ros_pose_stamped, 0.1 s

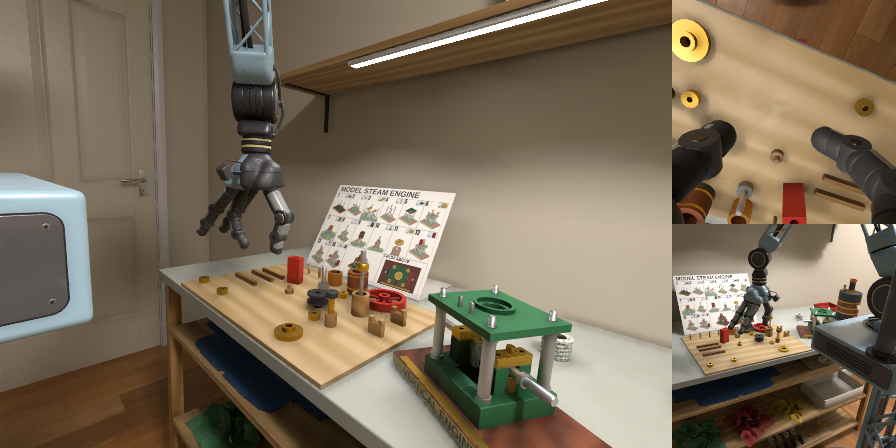R 517 221 956, 0 -2 -100, -26 96 -2, 60, tips 0 -51 176, 30 124 157, 0 32 178, -30 124 158. Camera 132 -349 1096, 73 66 -15, 68 -74 5
pose: {position: {x: 0.5165, y: 0.2208, z: 0.9557}, orientation: {x: 0.133, y: -0.991, z: 0.010, w: 0.002}}
gripper: {position: 0.0597}
thumb: {thumb_x: 0.0000, thumb_y: -0.0506, thumb_z: 0.1760}
index: {index_x: 0.0303, index_y: 0.1244, index_z: 0.1570}
middle: {middle_x: 0.0000, middle_y: 0.0324, middle_z: 0.1783}
ring: {ring_x: -0.0303, ring_y: 0.1238, ring_z: 0.1578}

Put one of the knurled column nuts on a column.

pose: {position: {x: 0.5078, y: 0.2825, z: 0.9395}, orientation: {x: 0.189, y: -0.982, z: 0.005, w: -0.002}}
gripper: {position: 0.0462}
thumb: {thumb_x: 0.0000, thumb_y: -0.0396, thumb_z: 0.1760}
index: {index_x: 0.0303, index_y: 0.1239, index_z: 0.1573}
middle: {middle_x: 0.0000, middle_y: 0.0284, middle_z: 0.1783}
ring: {ring_x: -0.0303, ring_y: 0.1259, ring_z: 0.1566}
